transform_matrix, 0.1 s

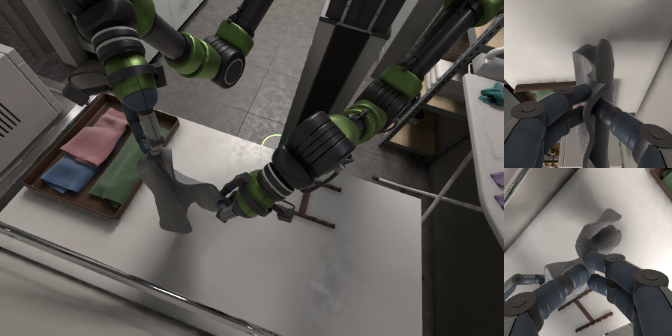R 676 -323 1256, 26 14 -96, -55 -79 -27, 0, tips 0 -9 146, 12 6 147, -12 6 147. L 689 -181 1151, -4 -51 -86, 99 -16 5, 0, tips 0 9 146, 12 -5 148, -12 -5 147. Base. Camera 861 -110 1628, -48 -8 -87, -32 94 9
right matrix: 0.791 -0.554 0.259 0.676 -0.598 -0.789 0.140 -0.323 0.127 -0.266 -0.956 1.256; gripper: 0.000; thumb: 0.000 -0.009 0.146; index: 0.012 0.006 0.147; middle: -0.012 0.006 0.147
left matrix: 0.167 0.985 -0.036 0.689 0.847 -0.162 -0.507 -0.181 -0.505 0.054 -0.861 1.151; gripper: 0.000; thumb: 0.000 0.009 0.146; index: 0.012 -0.005 0.148; middle: -0.012 -0.005 0.147
base: 0.000 0.000 0.000

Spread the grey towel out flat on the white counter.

right matrix: 0.763 -0.604 0.231 0.682 -0.639 -0.759 0.126 -0.329 0.100 -0.244 -0.965 1.247; thumb: 0.000 0.008 0.138; index: 0.012 -0.007 0.141; middle: -0.012 -0.006 0.141
left matrix: 0.144 0.990 0.013 0.693 0.910 -0.127 -0.395 -0.173 -0.389 0.069 -0.919 1.165; thumb: 0.000 -0.009 0.137; index: 0.012 0.011 0.140; middle: -0.012 0.007 0.141
